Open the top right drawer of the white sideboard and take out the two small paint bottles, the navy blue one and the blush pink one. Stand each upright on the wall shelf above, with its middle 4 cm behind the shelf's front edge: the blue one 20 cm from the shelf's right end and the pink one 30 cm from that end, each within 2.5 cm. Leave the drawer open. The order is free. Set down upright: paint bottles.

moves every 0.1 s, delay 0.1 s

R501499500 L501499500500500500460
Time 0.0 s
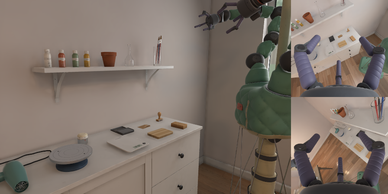C509 R596430622411532468471514595102e732414611 L593452487456540580582481554102e696408477

R501502499501499500500 L501502502
R501506496502499499500 L501508504
R499515492504497498500 L500521508501499500500
R498525486507496497500 L498536512501498499500
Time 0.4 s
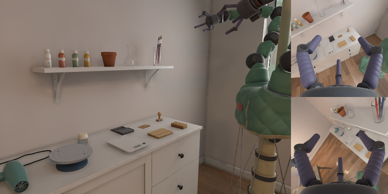C509 R596432621412534467470513595102e732414611 L593455488456539580582481554083e695408477

R496535482509494496500 L497550516502497498500
R495541478511493496500 L496558519502496498500
R494546476512492496500 L496563521502496498500
R493548474513492495500 L496565521502496498500
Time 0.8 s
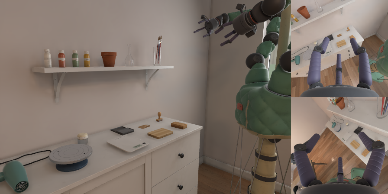C509 R594444615415541466464504593102e730415614 L591471494454538580579478557062e693409476

R493550474513492495500 L497565521502496498500
R493551473512493495500 L496565521502496499500
R494550474511493495500 L496564521502496499500
R494550473511493495500 L497565522502496498500
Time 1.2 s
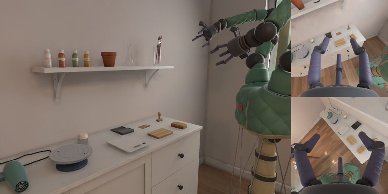C509 R590464604422552465455492589102e723415621 L589497502451537579576474560062e680415470

R494550473511493496500 L497564521502496498500
R494550473510493496500 L497565522502496498500
R494550474510494496500 L496565521502496498500
R494550474509494496500 L496565521502496498500
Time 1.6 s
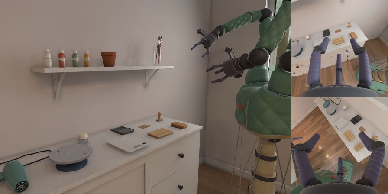C509 R588479596427559466448485584102e716414625 L587517509448536578573471562062e670421466

R494550473509494497500 L496564521502495498500
R494550473508495497500 L496564521502495499500
R494550473508495497500 L497564521502496499500
R494550474507495497500 L497565521502496498500
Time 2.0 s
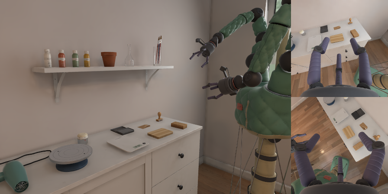C509 R585497587432566468441478578102e701412627 L585540516445534576570468564062e654436461

R493549474507495498500e437497495 L496565521502496498500
R494549474507496498500e435499492 L496564521502496498500
R494549473506496498500 L496564522502496499500
R493549473506497498500 L496564521502496498500
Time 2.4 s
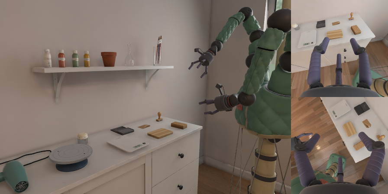C509 R582518577437571470436473572102e675412624 L583566524443533575566464566062e637462459

R494549473505497498500 L496564521502495498500
R494549473505497498500 L496564521502495498500
R494549474504497498500 L496564522502496499500
R493549474504497499500 L495564522502496499500
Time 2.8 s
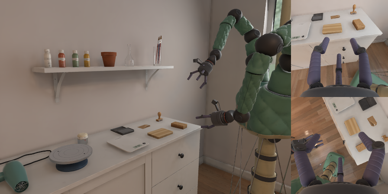C509 R579535567440575472433471568102e655418617 L582589531440532573562461568062e628486463

R493549474503498499500 L495564521502496499500
R493549474503498499500 L495564521502496498500
R493549474 L495564520502496498500
R493549474502499500500 L495564521502496498500
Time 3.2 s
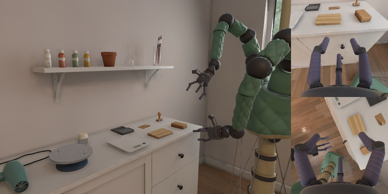C509 R576553558442577474430469565102e637429608 L580612539438531572558457569062e625510469

R494548474502499500500 L495564521502495498500
R494547475 L495564521502495498500
R494544476 L495562520502496499500
R495540478 L495558519502496499500
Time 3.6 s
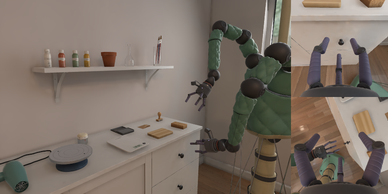C509 R574568550442578475430468564102e627439600 L578632545435530570555454570062e625527476

R496532483 L496547515502497499500
R498522488 L497533511
R499512493 L498518505
L499507502
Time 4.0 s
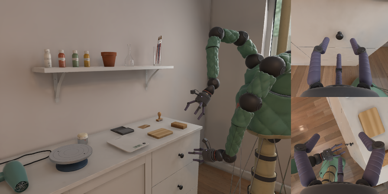C509 R572579544442578475430468564102e620451592 L577648550433529569552452571062e628546485

hold
R501499501 L500499500
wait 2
L500498501500499500500
hold
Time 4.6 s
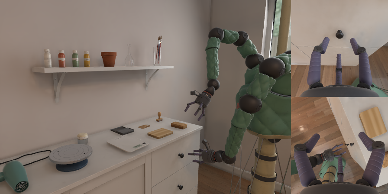C509 R572580544442577475430468564102e619452591 L577649551433529568552452571062e629548486

R501497501
L501499500500500500500
hold
hold
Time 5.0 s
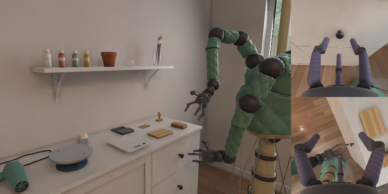C509 R572580544442577475430468564102e619452592 L577649551433529568551452571062e629548486

hold
L500499501500500500490
L497500504
L492503509
L485508517
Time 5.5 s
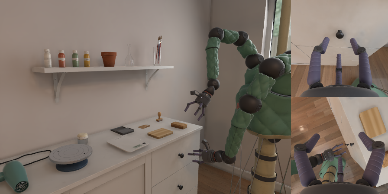C509 R572580544442577475430468564102e619452592 L577649551433529568551452571062e629548486

L478513524
L473515528
L473514529
L476511526
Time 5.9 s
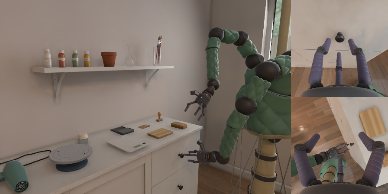C509 R572580544442577475430468564102e619452592 L568654559433529568552452571052e628555498

R502498500 L481508521
L487505514
L492502509500500500460
L497500504500500500460
